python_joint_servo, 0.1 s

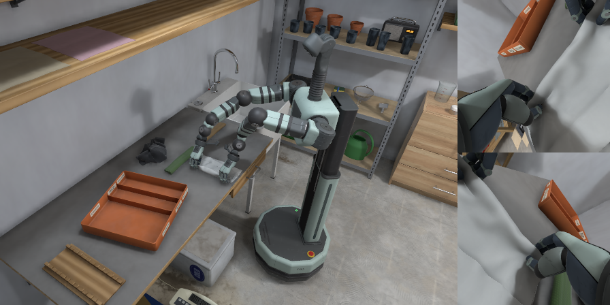R joints 82 10 73 46 34 -15 -100, 634 -21 861, 0 1 -100, 56 83 1, 1, tips 14 39 99, 16 53 104, 3 54 103, -10 53 103. L joints 106 -13 37 92 66 6 57, 492 91 861, -1 1 -100, -70 -72 0, 2, tips 14 -37 100, 17 -51 104, 3 -52 104, -11 -50 103. Torso joints 784. Base. Camera 616 1343 2039, -9 -78 -62, -100 9 3
right.servo_j([1.423, 0.168, 1.275, 0.805, 0.586, -0.267, -1.739])
right.gripper.move(0.001)
right.move_thumb(0.014, 0.039, 0.099)
right.move_index(0.016, 0.053, 0.104)
right.move_middle(0.003, 0.054, 0.103)
right.move_ring(-0.010, 0.053, 0.103)
left.servo_j([1.843, -0.223, 0.651, 1.602, 1.146, 0.097, 1.003])
left.gripper.move(0.002)
left.move_thumb(0.014, -0.037, 0.100)
left.move_index(0.017, -0.051, 0.104)
left.move_middle(0.003, -0.052, 0.104)
left.move_ring(-0.011, -0.050, 0.103)
torso.move(0.784)
base.move(0.000, 0.000, 0.000)

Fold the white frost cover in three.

right.servo_j([1.421, 0.177, 1.275, 0.814, 0.583, -0.264, -1.740])
right.gripper.move(0.000)
right.move_thumb(0.016, 0.056, 0.090)
right.move_index(0.017, 0.034, 0.097)
right.move_middle(0.004, 0.046, 0.101)
right.move_ring(-0.010, 0.049, 0.103)
left.servo_j([1.840, -0.230, 0.655, 1.600, 1.146, 0.092, 1.006])
left.gripper.move(0.000)
left.move_thumb(0.015, -0.045, 0.097)
left.move_index(0.017, -0.042, 0.102)
left.move_middle(0.004, -0.048, 0.103)
left.move_ring(-0.011, -0.049, 0.103)
base.move(0.000, 0.000, -0.001)
